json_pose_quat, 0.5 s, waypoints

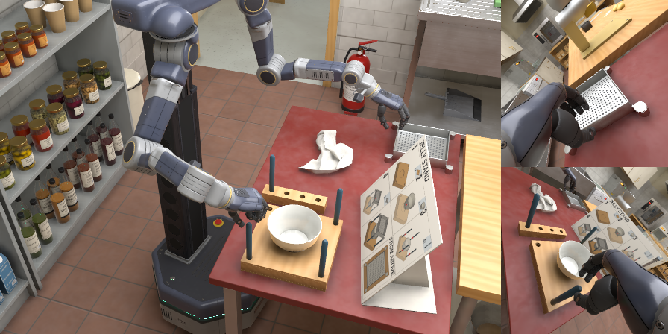R 422 -418 188, 7 11 -99, 56 82 13, 29, tips 15 25 124, 24 70 125, 6 68 125, -10 41 58, -22 40 53. L 593 314 85, 26 5 -97, -95 -18 -26, 32, tips 15 -23 124, 21 -71 125, 5 -70 125, -12 -71 121, -28 -73 109. Base. Camera 916 -1296 1205, -37 67 -64, 88 48 0
{"right": {"position": [0.422, -0.418, 0.188], "rotation": [0.017, 0.296, 0.953, 0.062], "gripper": 0.029, "thumb": [0.015, 0.025, 0.124], "index": [0.024, 0.070, 0.125], "middle": [0.006, 0.068, 0.125], "ring": [-0.010, 0.041, 0.058], "little": [-0.022, 0.040, 0.053]}, "left": {"position": [0.593, 0.314, 0.085], "rotation": [0.101, -0.764, 0.632, -0.084], "gripper": 0.032, "thumb": [0.015, -0.023, 0.124], "index": [0.021, -0.071, 0.125], "middle": [0.005, -0.070, 0.125], "ring": [-0.012, -0.071, 0.121], "little": [-0.028, -0.073, 0.109]}, "base": [0.000, 0.000, 0.000]}

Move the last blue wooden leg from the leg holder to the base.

{"right": {"position": [0.382, -0.270, 0.204], "rotation": [0.012, 0.228, 0.972, 0.061], "gripper": 0.036, "thumb": [0.015, 0.022, 0.124], "index": [0.024, 0.073, 0.125], "middle": [0.006, 0.072, 0.125], "ring": [-0.010, 0.040, 0.064], "little": [-0.021, 0.039, 0.059]}, "left": {"position": [0.593, 0.315, 0.085], "thumb": [0.015, -0.024, 0.124], "ring": [-0.012, -0.070, 0.121], "little": [-0.028, -0.072, 0.109]}}
